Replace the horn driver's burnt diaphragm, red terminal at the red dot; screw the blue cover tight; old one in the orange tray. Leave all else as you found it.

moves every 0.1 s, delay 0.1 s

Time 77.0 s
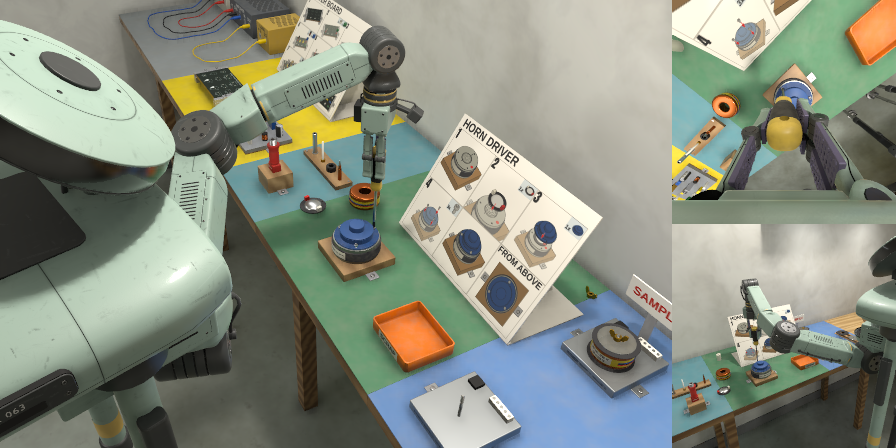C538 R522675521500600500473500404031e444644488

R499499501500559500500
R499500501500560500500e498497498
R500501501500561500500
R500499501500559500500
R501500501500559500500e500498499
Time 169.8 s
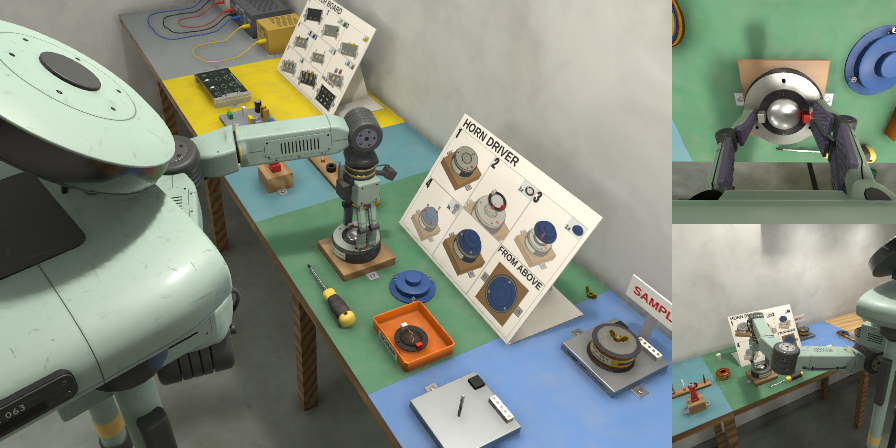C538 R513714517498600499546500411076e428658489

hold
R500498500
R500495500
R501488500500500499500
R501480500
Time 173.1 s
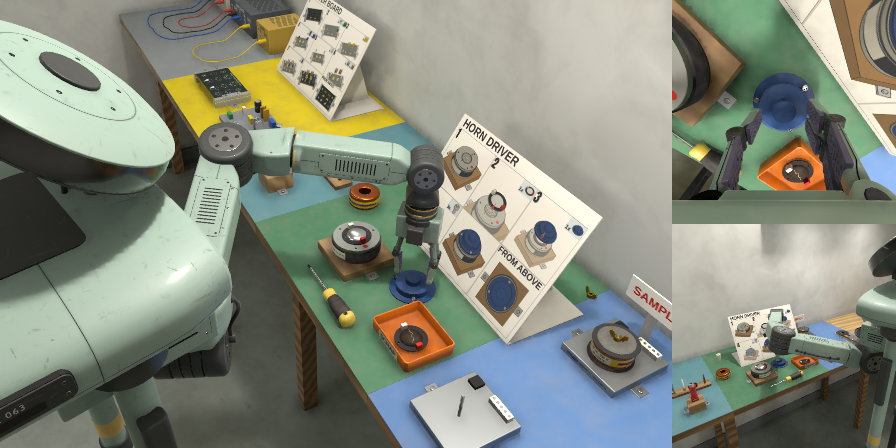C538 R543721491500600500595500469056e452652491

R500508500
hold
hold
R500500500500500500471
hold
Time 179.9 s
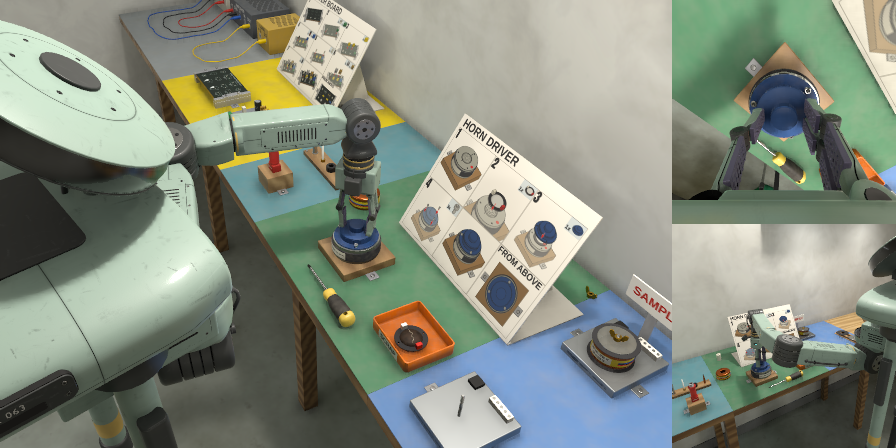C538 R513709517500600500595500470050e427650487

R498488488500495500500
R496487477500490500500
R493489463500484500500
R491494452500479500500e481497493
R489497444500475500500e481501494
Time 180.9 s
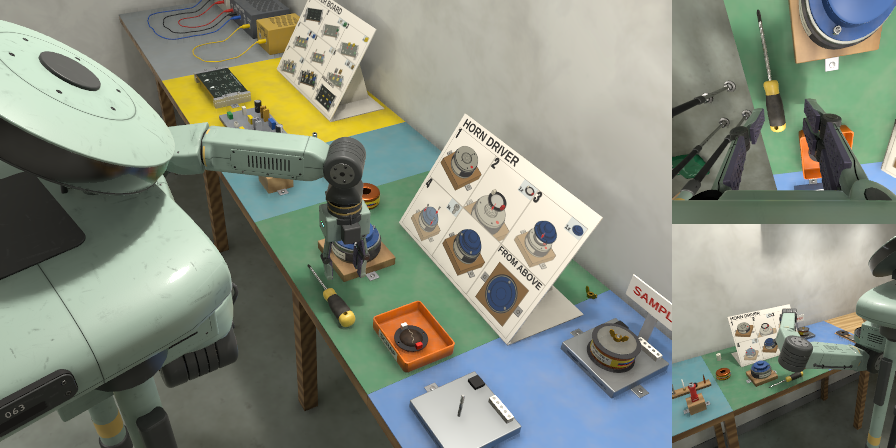C538 R505710477500600501594499534050e415646482

R498523487499491500500e501506502
R499515494500496500500e501505502
hold
hold
hold
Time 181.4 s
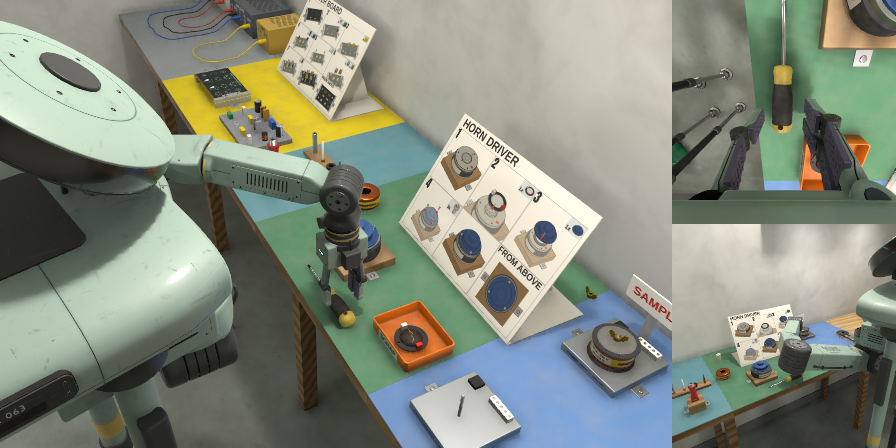C538 R504718472500600501589500545050e415649482

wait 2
R500502500
R500505500
R500508500
R499511500
R498515500
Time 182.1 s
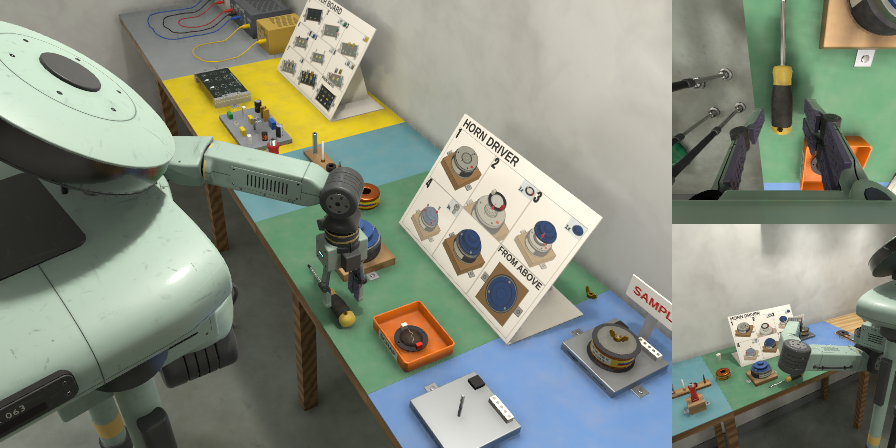C538 R505720472500600501589500545050e415649483

R499517501500501500500
R499515501
R499512500500501500500
R499509500
R500505500
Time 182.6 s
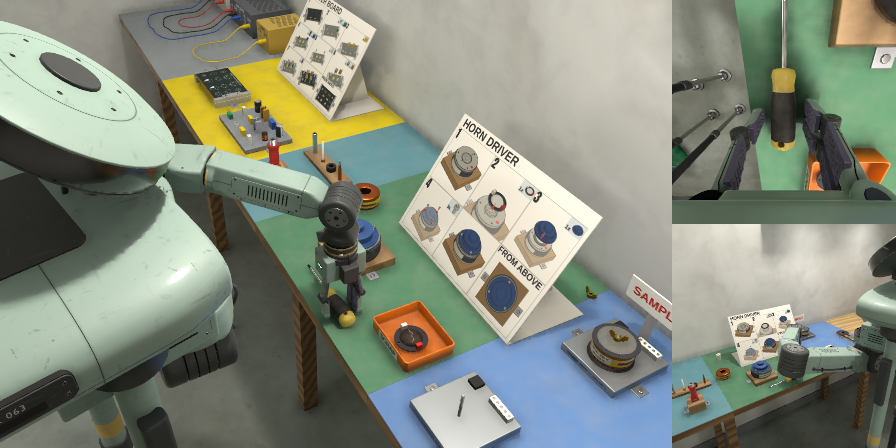C538 R504728472500600500590500544050e415653484

R500503500
hold
hold
R500499500500500500460
R500499500500500500460
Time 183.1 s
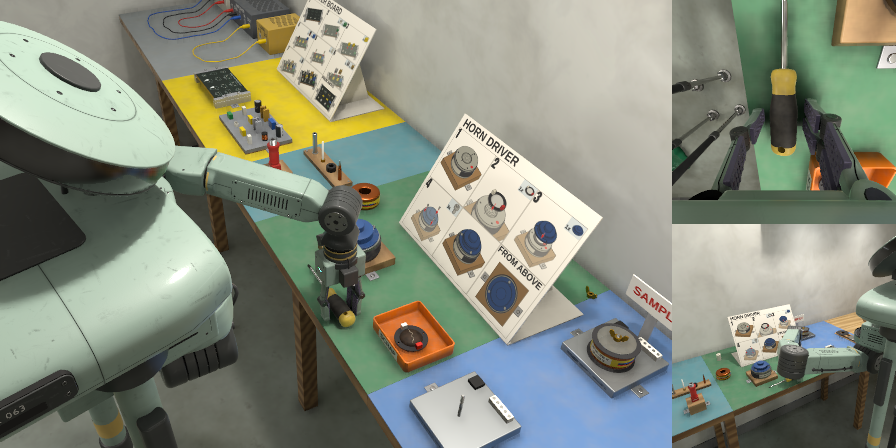C538 R504729472500600500590500544050e415654484

R500500500500500500460
R500500500500500500460
R500500500500500500461
hold
hold
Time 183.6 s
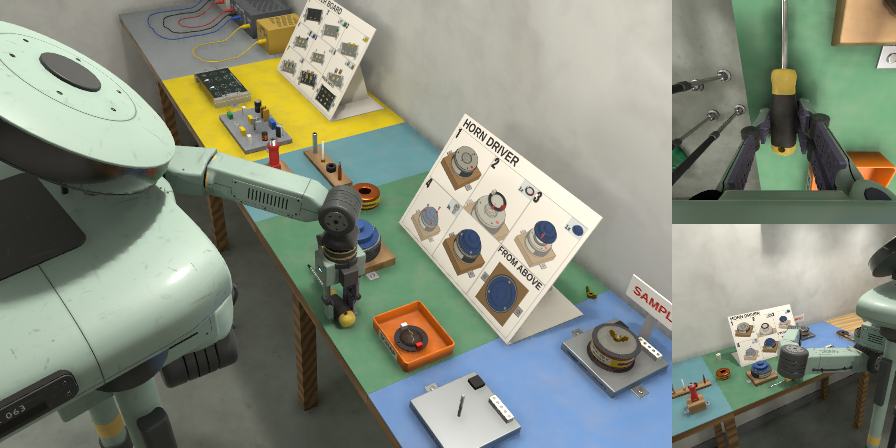C538 R504729472500600500590500544032e415654484

hold
hold
hold
R500497500
R500493500
R502486499
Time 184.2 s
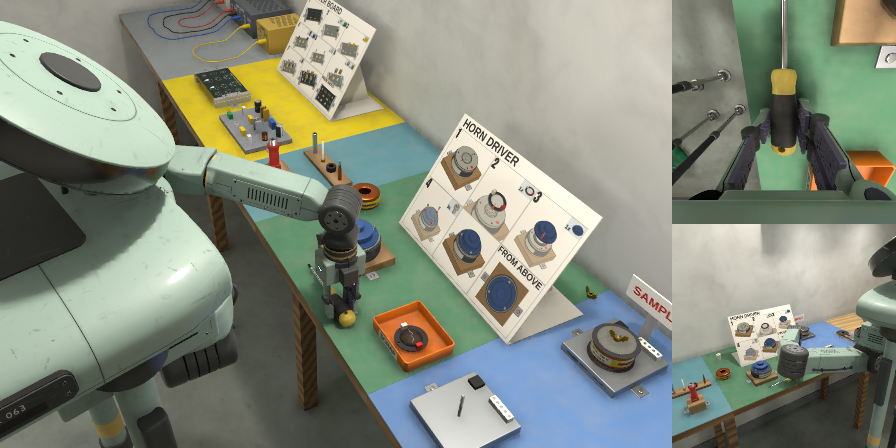C538 R504728472500600500590500544032e415653484

R505479498499500499500
R511470495498500499500
R517463493497499499500
R524462489495499498500
R530467487494500498500e524494507
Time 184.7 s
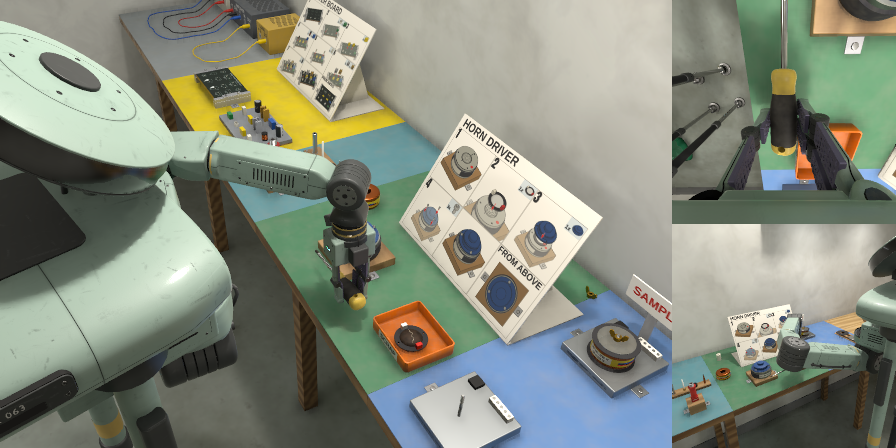C538 R510713470502600497589500545032e418648483

R535476485494500498500e531497509
R537487484495499497500e533500509
R534499485496499497500
R528507487496499497500
R519510492497499498500
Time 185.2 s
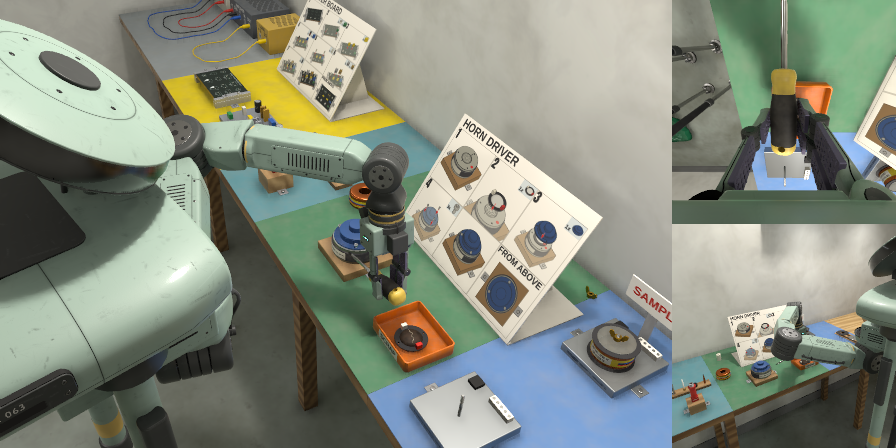C538 R528706462506599487589500545032e434646488

R510508496
R504504499
hold
R500500500
hold
hold
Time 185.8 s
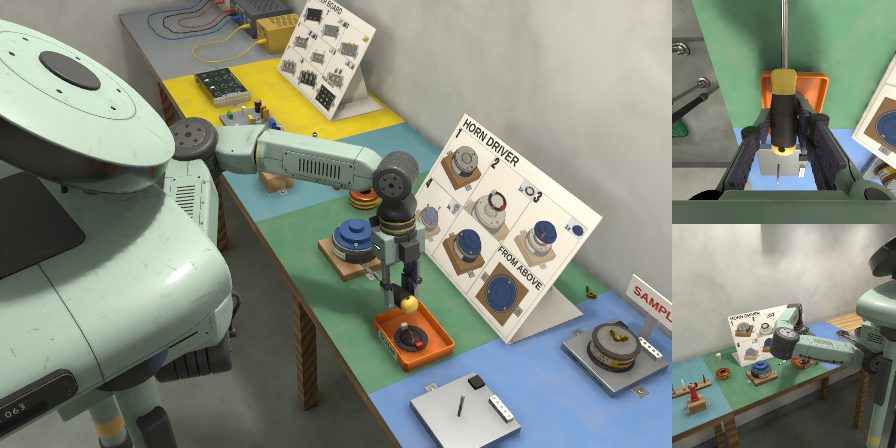C538 R532709460508599485589500546032e439648489

R499502502498500499500
R498505504496500498500
R496510507494500497500
R495513509492500496500
R495513510492500496500
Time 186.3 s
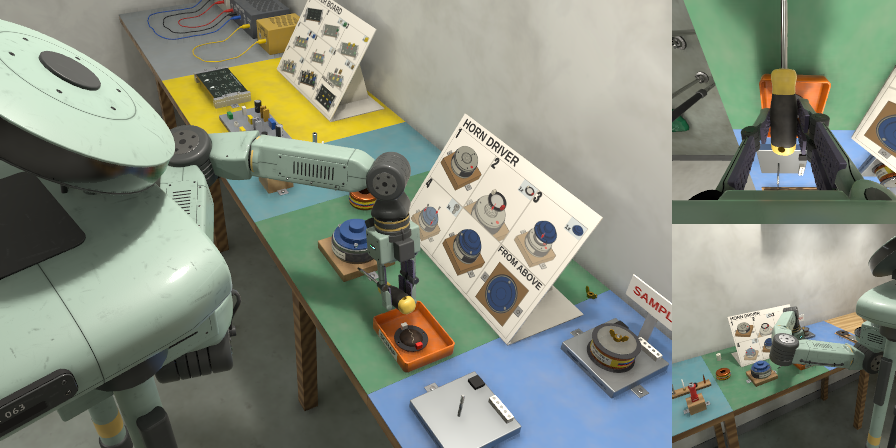C538 R531712462511597478589500546032e435653490

R494512511494500496500
R495505510
R495496510501500500500
R494488511504500502500
R493485514505500503500
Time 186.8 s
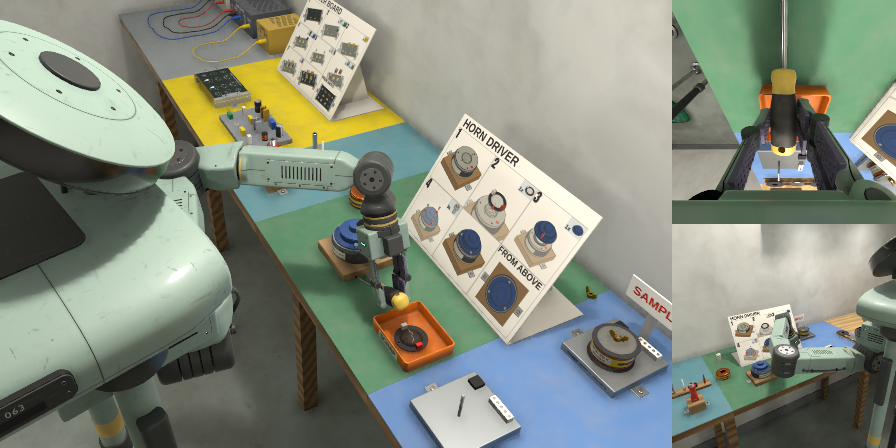C538 R528714466516594471589499546032e428661490

R492483516506500504500
R492481516507500504500
R491482517507500504500
R491484519507500503500
R491486520507500503500
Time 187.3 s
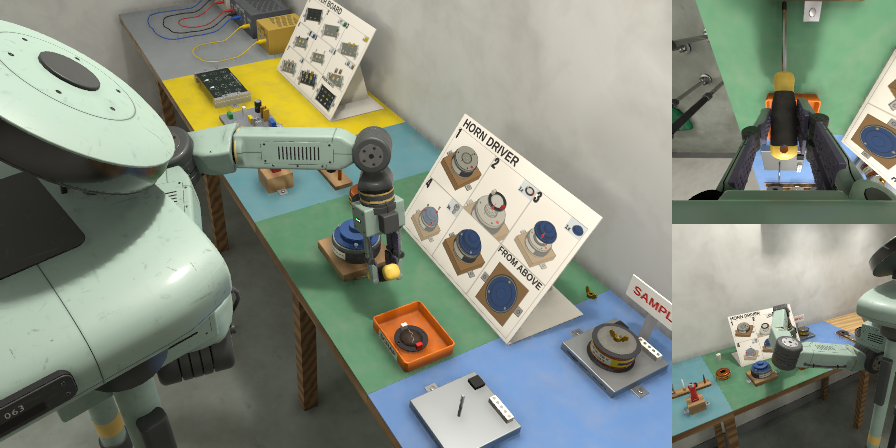C538 R524704474511597479589500546031e428652488

R490488521507501503500
R489489522507501503500e497491496
R489491524508500503500
R489494524508500503500
R488495524507500504500
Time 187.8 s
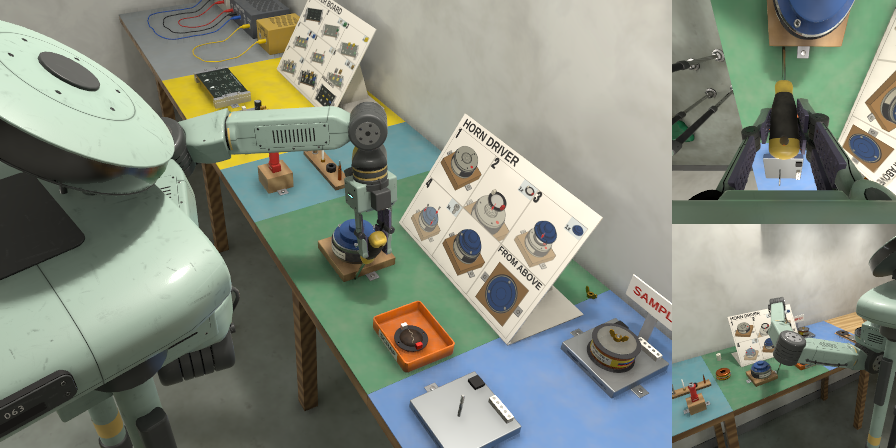C538 R519696484507599488589500546031e426647486

R488498524507500504500
R488500523507500504500
R489501521506500503500
R490503518505500503500
R493504513
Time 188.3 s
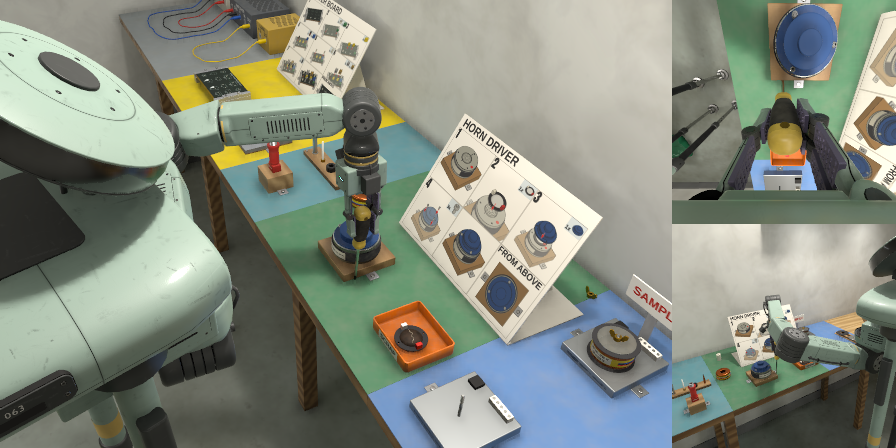C538 R514693495503600497589499546031e424643484

R495504509503500503500
hold
hold
hold
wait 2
R501497499501495501500
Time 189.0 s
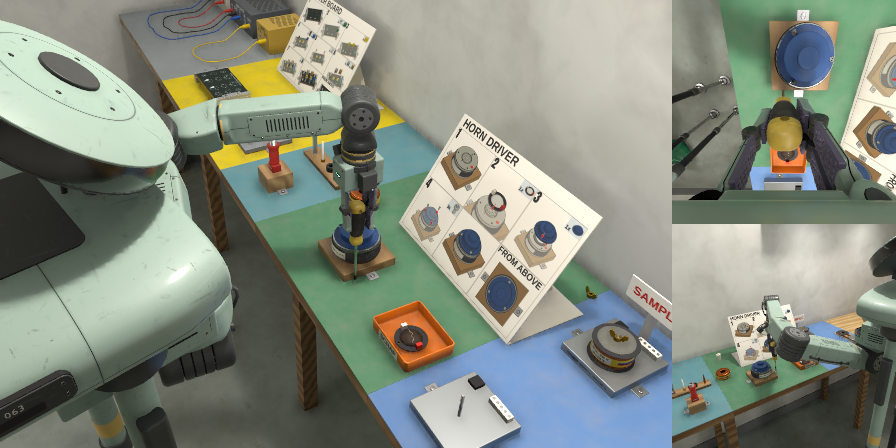C538 R512693497501600500589499545031e423642483

R502488498501491501500
R502475498500490500500
R501466499500490500500
R500463501500489500500e505488496
R500466502500490500500e507499501
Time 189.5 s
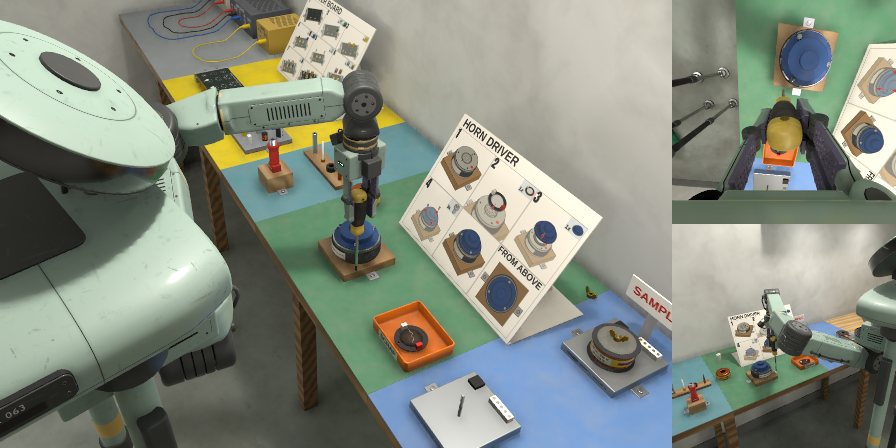C538 R513684497500600500582500558031e425636481

R500474506500490500500e507501502
R500484509500489500500
R500492512500489500500
R500498513500490500500
R500501513500490500500
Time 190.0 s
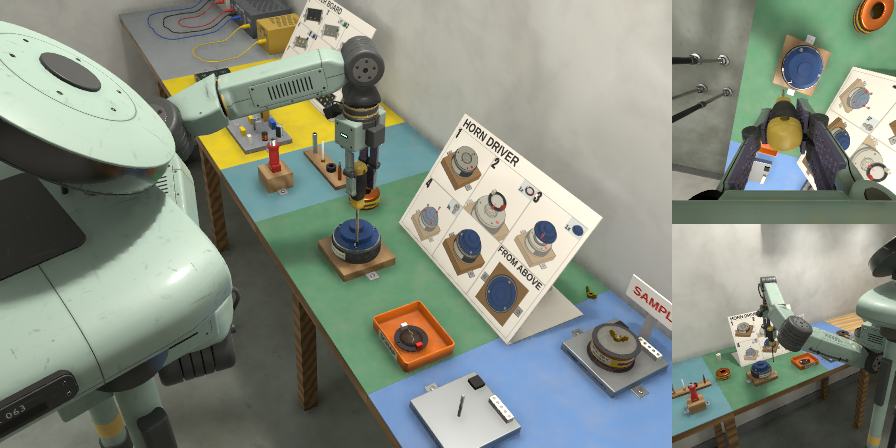C538 R513672501500600500568500573031e428634481

R500502512500490500500
R499503509501490500500
R499504505501490500500
R500504503500490500500
R500503501500490500500
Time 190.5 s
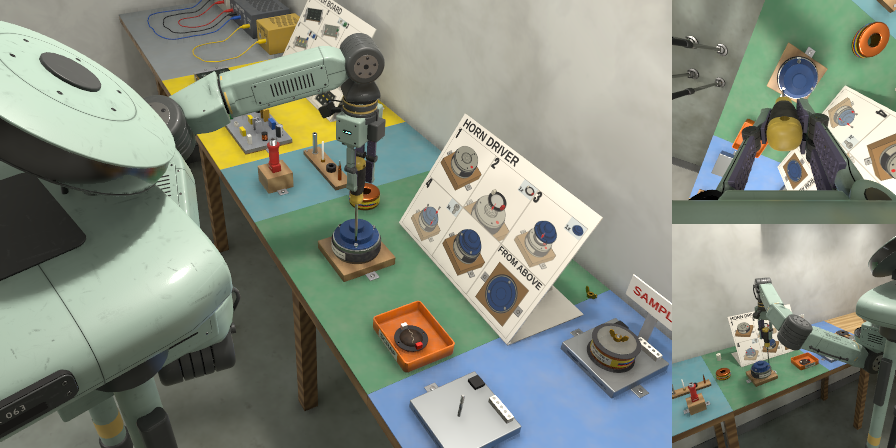C538 R512673506500600501553499585031e428633480

R500502500500494500500
hold
hold
hold
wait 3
R500504500
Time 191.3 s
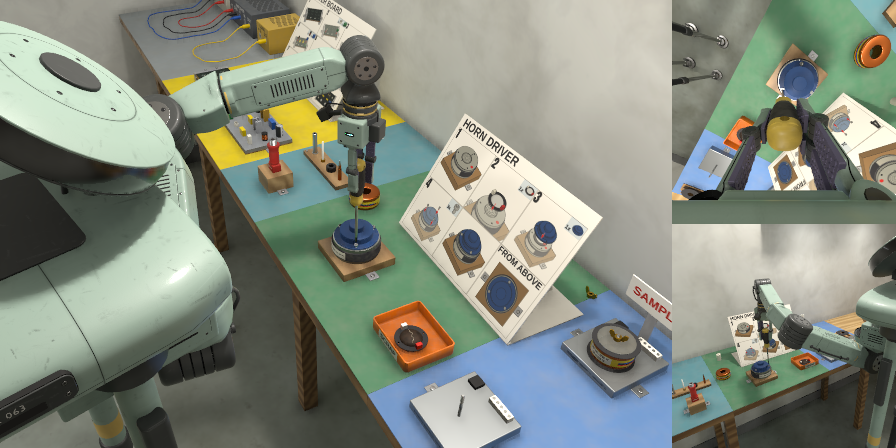C538 R512674507500600500545500589031e428633480

R499507500500504500500
R500506500500525500500
R501502500500547500500
R502503500500557500500
R501503500500560500500
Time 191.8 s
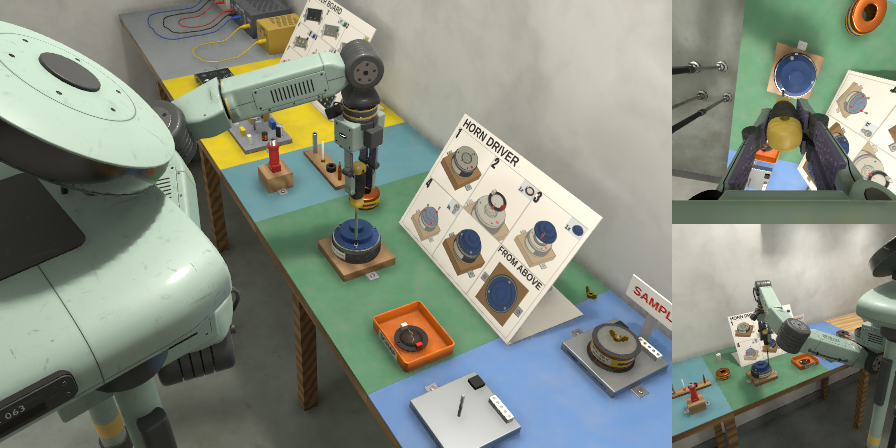C538 R513676506500600501581500559031e428637482

R501503500500560500500
R501504500499560500500e502511505
R501504500500561500500e501507503
R501503499500561500500e499503501
R501503499500560500500e499503501
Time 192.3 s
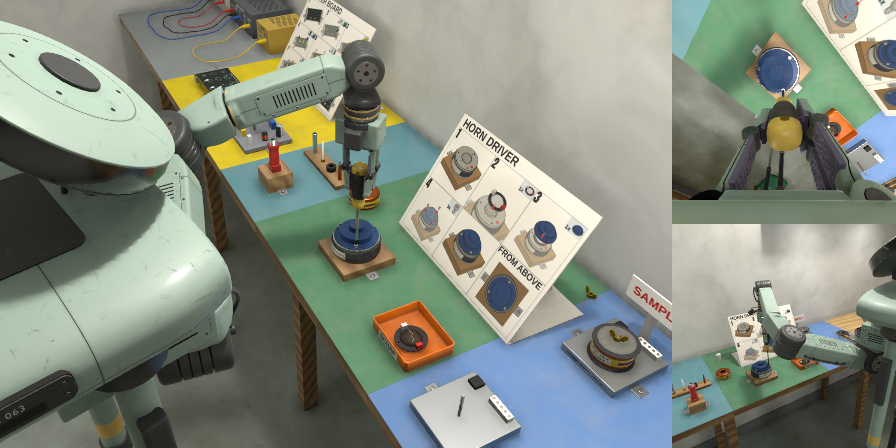C538 R513676506500600500588500453031e430643485

R500503499500560500500e499504501
R500503499499560500500e498502500
R499503499499560500500e498501500
R499503499499560500500e497499499
R499503500499560500500
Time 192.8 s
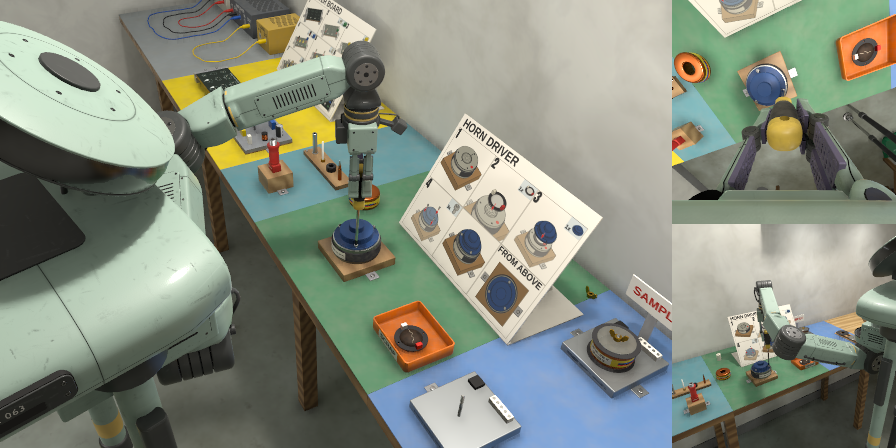C538 R513676505500600501498501400031e430643485

R499503500499561500500e498501500
R499503500499559500500e498501500
R499503500499560500500e497499499
R499503500499561500500e499503501
R499503501499559500500e498499499
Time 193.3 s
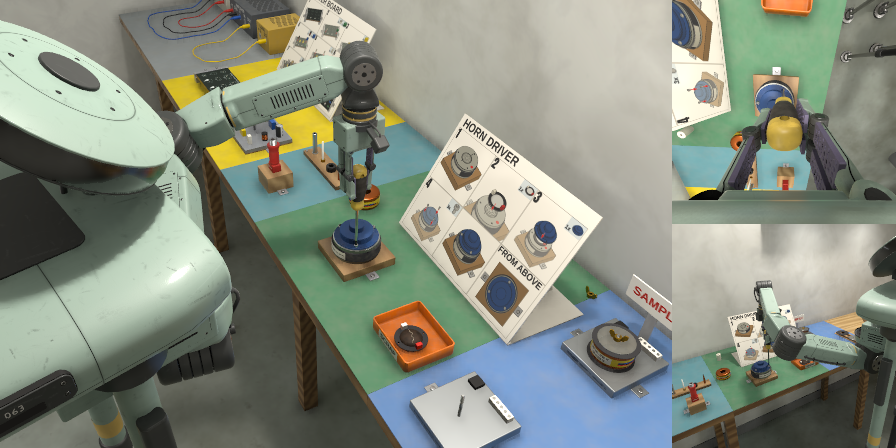C538 R512676505500600500409500459031e429643485

R499503501499561500500
R499503501500561500500e500500500
R500503501500557501500e500499500
R500503501500536500500
hold
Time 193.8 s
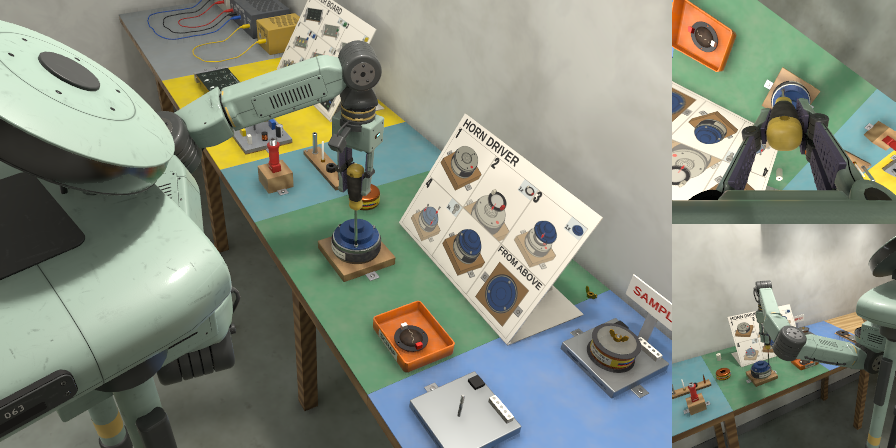C538 R512676506500600500419500559031e428644485

R500503500499502500500
hold
R501502500
R501499500
R500496500500496500500
R500495499500475500500
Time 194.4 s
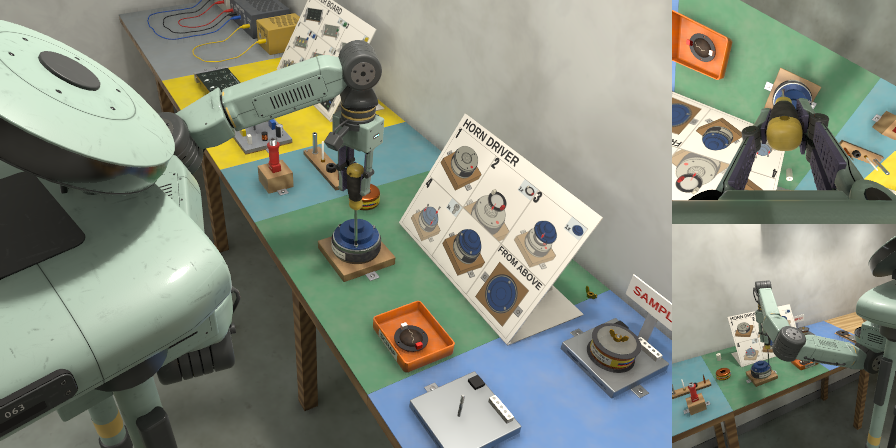C538 R512676506500600500422500563031e429644486

R500497499500453500500
R501499499500442500500e497479490
R501500499500440500500
R500499499500441500500e498486492
R501499499500440500500e499494496
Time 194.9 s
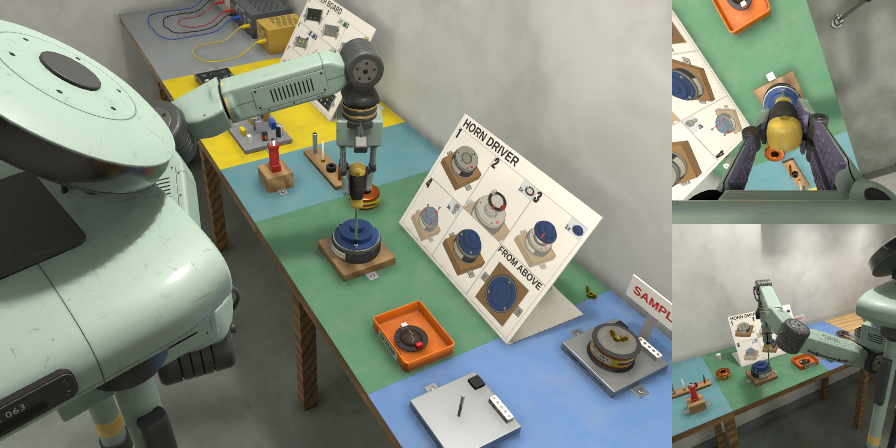C538 R512675505500600500401500488031e428636482

R502500500500441499500e501501501
R502500500500440500500e501499500
R501500500500441500500e501500500
R501499500500439500500e501497499
R501500501500441500500e501501501
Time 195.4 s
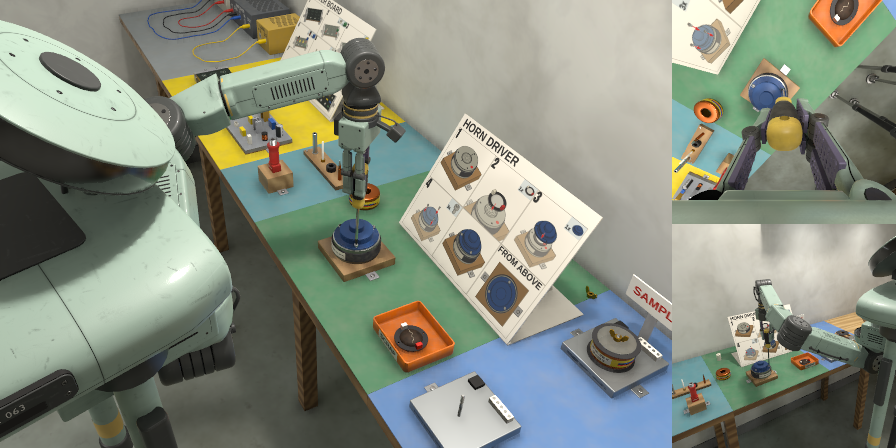C538 R513675505500600500468500405031e428634481

R501500501500441500500e501501501
R501500501500440500500e501502501
R500499502500440500500e501502501
R500500502500440500500e500500500
R500500501500441500500e500499500
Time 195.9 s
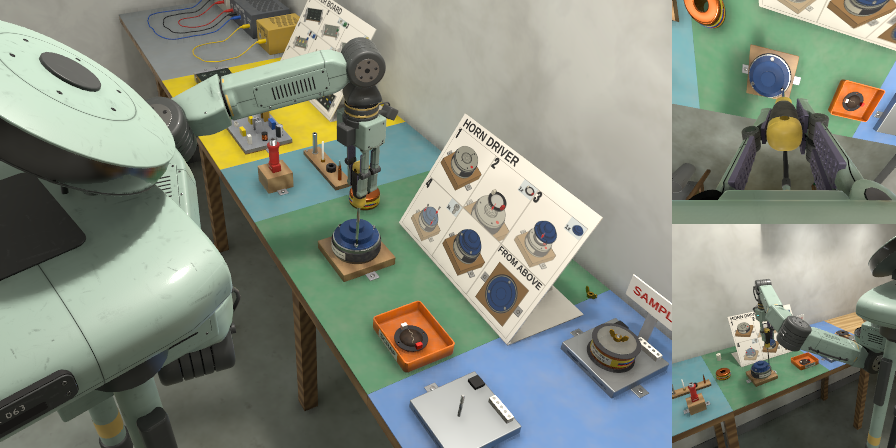C538 R513675506500600500571499430031e429635481

R499500501500440500500e500497499
R499500501500440500500e500502501
R498500501500440500500e500498499
R499500501500441500500e500500500
R498499500500441500500e500499499
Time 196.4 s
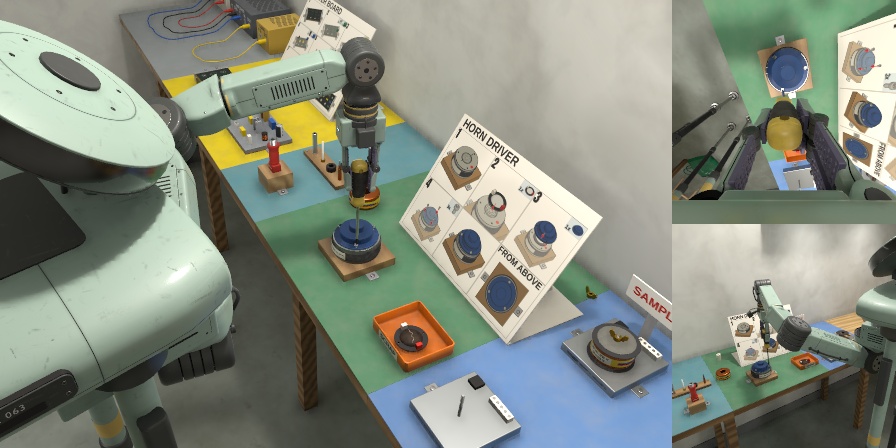C538 R513675506500600500594500534031e428634481

R499500500500445500500e500503501
R499503500500465500500
R500505500500490500500
R501504500500522500500
R502503500500547500500
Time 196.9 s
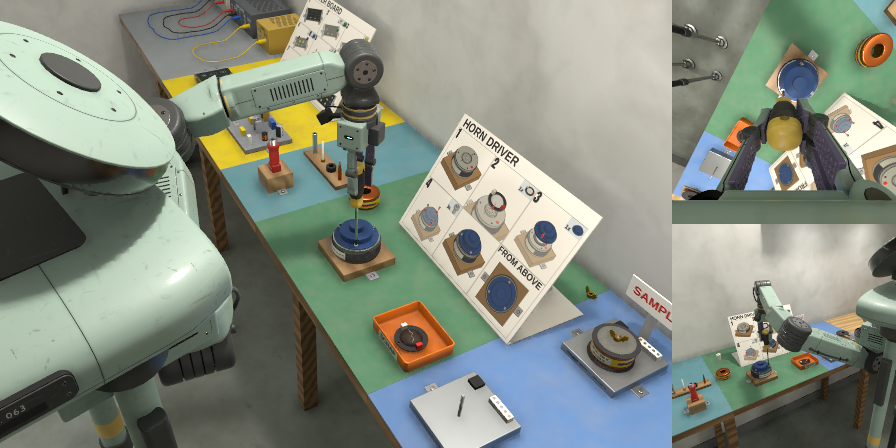C538 R512676507500600500547500588031e428635481

R502503500500559500500
R501503500499560500500
R501503499499561500500
R501503499499561500500e500507503
R501503499499561500500e499502501
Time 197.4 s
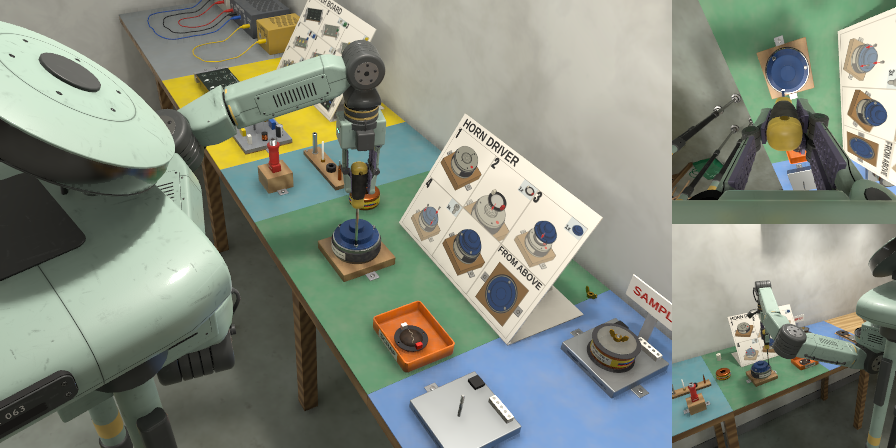C538 R513676506500600501600500508031e430643485

R500503499499561500500e499504501
R500503498499560500500e498502500
R500503499499560500500e498501500
R499503499499561500500e498499499
R499503499499561500500
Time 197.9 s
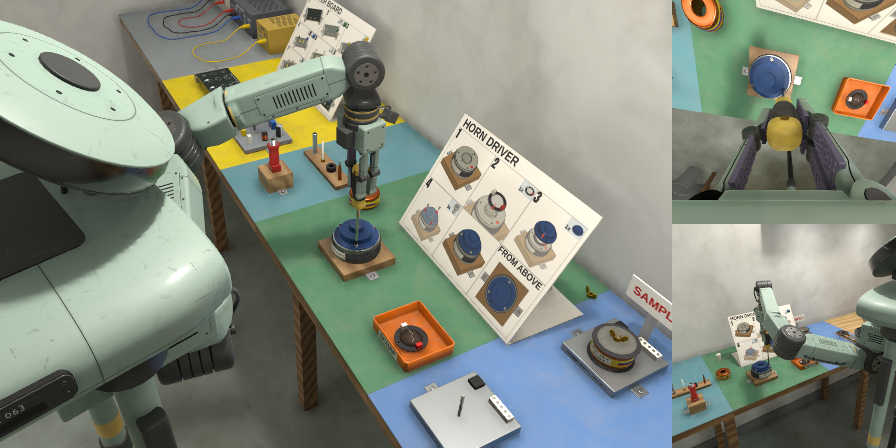C538 R513676506500600501551501414031e430643485

R499503499499561500500e498501500
R499503499499561500500
R499503499499561500500e498498499
R499503500499560501500
R499503500499561500500e499500500
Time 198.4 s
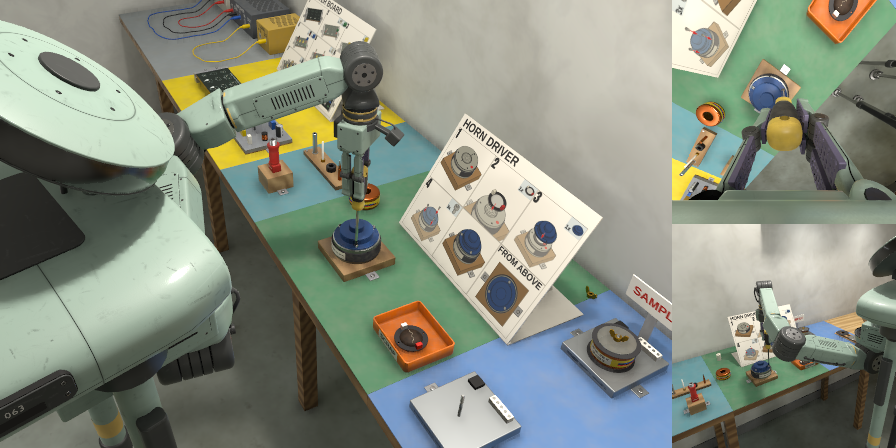C538 R513676505500600500444500417031e429644485

R498503501499561500500e498501500
R499503501500559500500e498499499
R499503501500561501500e500501500
R500503502500560501500e500498499
R500502502500556500500e499498499
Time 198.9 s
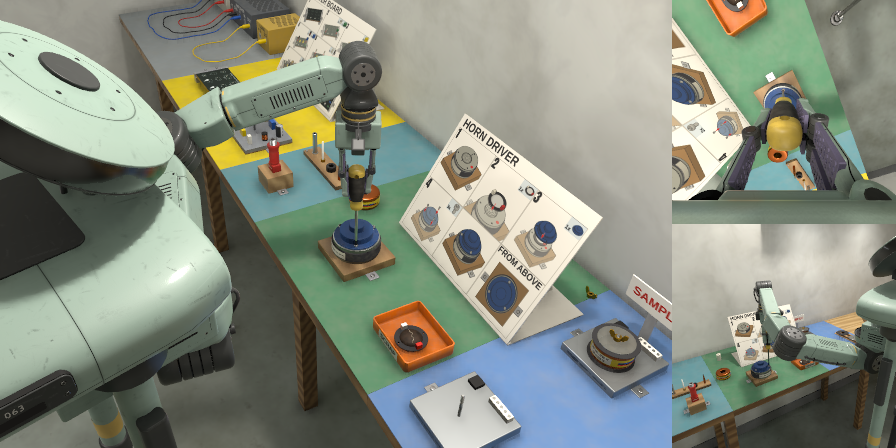C538 R512676505500600500401500514031e429644485

R500499501500535500500
R500496500500510500500
R500495500500478500500
R500497499500453500500
R500499499500443500500e498488494
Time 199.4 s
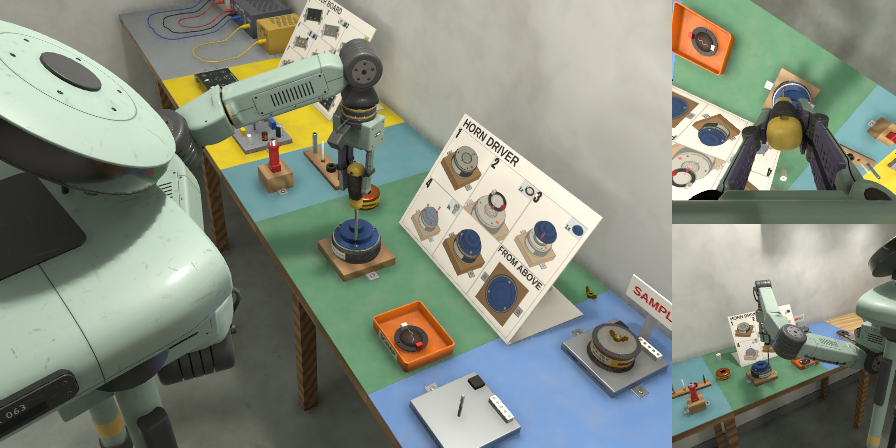C538 R512675506500600500414500550031e429642484

R501500499500441500500
R501500499500439500500
R501499499500440499500e498490495
R501499499500441499500e499495498
R502500500500441500500e501501501
